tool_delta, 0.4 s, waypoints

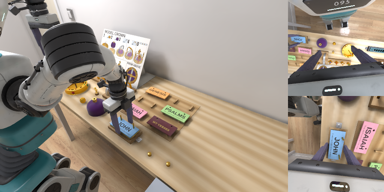R -119 548 513, 0 100 -1, 65 0 76, 66. L -413 283 715, 0 100 0, -91 0 42, 128. Base. Camera 580, -3 60 80, 100 6 0

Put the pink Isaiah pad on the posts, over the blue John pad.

R502504470500500500500 B500500500
